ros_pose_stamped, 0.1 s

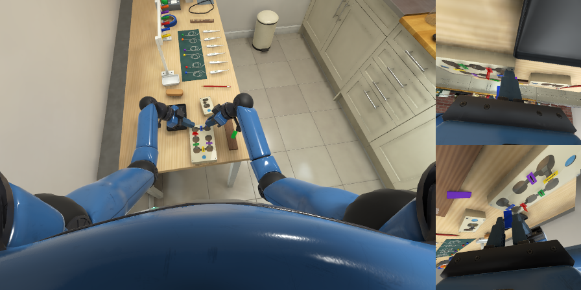R 554 29 97, 15 59 -80, -89 44 15, 19. L 569 124 48, 1 -70 -72, 100 2 0, 0. Camera 91 -1 821, 43 -1 -90, -1 -100 0
right_pose: {position: {x: 0.5544, y: 0.0294, z: 0.0968}, orientation: {x: -0.480, y: 0.817, z: 0.226, w: 0.225}}
right_gripper: {position: 0.0191}
left_pose: {position: {x: 0.5691, y: 0.1238, z: 0.0483}, orientation: {x: 0.649, y: 0.662, z: -0.263, w: 0.268}}
left_gripper: {position: 0.0000}

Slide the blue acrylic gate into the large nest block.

right_pose: {position: {x: 0.5586, y: 0.0497, z: 0.0989}, orientation: {x: -0.640, y: 0.709, z: 0.218, w: 0.199}}
right_gripper: {position: 0.0132}
left_pose: {position: {x: 0.5690, y: 0.1236, z: 0.0469}, orientation: {x: 0.650, y: 0.661, z: -0.263, w: 0.266}}
